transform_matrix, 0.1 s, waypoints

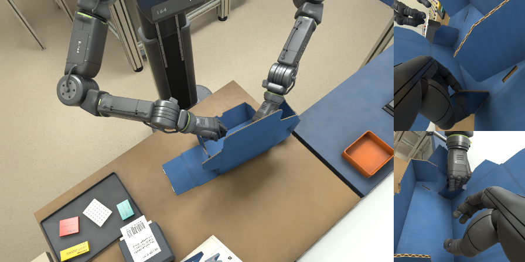R 509 -85 110, 13 17 -98, 37 91 20, 32, tips 12 17 104, 20 62 105, 5 62 105, -8 34 55, -18 33 50. L 555 87 44, 50 0 -87, -13 99 -7, 0, tips 14 -31 90, 16 -43 92, 5 -38 53, -8 -35 47, -18 -35 43. Base. Camera 893 -281 938, -45 17 -88, 45 89 -6
right matrix: -0.922 0.365 0.128 0.509 0.383 0.908 0.169 -0.085 -0.055 0.205 -0.977 0.110; gripper: 0.032; thumb: 0.012 0.017 0.104; index: 0.020 0.062 0.105; middle: 0.005 0.062 0.105; ring: -0.008 0.034 0.055; little: -0.018 0.033 0.050
left matrix: -0.855 -0.132 0.501 0.555 -0.150 0.989 0.004 0.087 -0.496 -0.072 -0.866 0.044; gripper: 0.000; thumb: 0.014 -0.031 0.090; index: 0.016 -0.043 0.092; middle: 0.005 -0.038 0.053; ring: -0.008 -0.035 0.047; little: -0.018 -0.035 0.043
base: 0.000 0.000 0.000

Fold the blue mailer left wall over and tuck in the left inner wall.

right matrix: -0.985 0.053 0.164 0.497 0.102 0.946 0.307 -0.111 -0.139 0.320 -0.937 0.109; thumb: 0.013 0.017 0.104
left matrix: -0.858 -0.135 0.495 0.557 -0.150 0.989 0.010 0.088 -0.491 -0.066 -0.869 0.041; thumb: 0.019 -0.049 0.078; index: 0.020 -0.024 0.076; ring: -0.008 -0.034 0.048; little: -0.018 -0.034 0.043
base: 0.000 0.000 0.001
